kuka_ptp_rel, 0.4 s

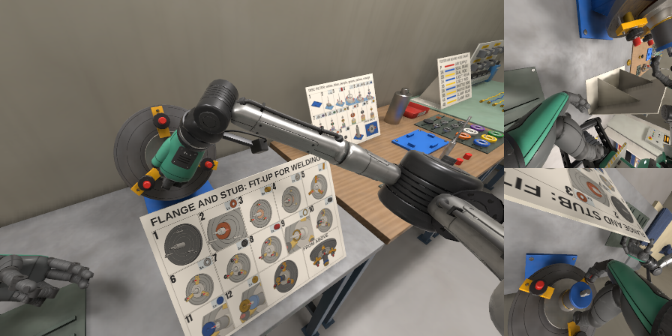R joints 74 23 -66 102 63 -71 -98, 521 78 254, 86 28 -43, -51 50 -70, 68, tips 15 5 124, 23 89 126, 6 88 125, -10 40 65, -22 39 59. L joints -6 74 -6 96 136 -83 41, 324 276 163, -48 -88 7, -46 31 83, 75, tips 15 -2 124, 23 -92 126, 6 -91 125, -10 -40 66, -22 -39 60. Torso joints 340. Base. Head -10 36. Camera 105 -14 544, 77 -14 -62, -17 -99 1

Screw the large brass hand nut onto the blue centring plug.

R: PTP_REL {A1 1.32, A2 7.24, A3 8.15, A4 -1.35, A5 12.66, A6 -6.78, A7 3.20}
R: GRIP(68.6)
R: SET_little({little_x 0.0, little_y 0.3, little_z 1.2})
L: PTP_REL {A1 0.58, A2 -0.28, A3 -0.38, A4 -0.39, A5 -0.18, A6 -0.31, A7 0.04}
L: GRIP(74.8)
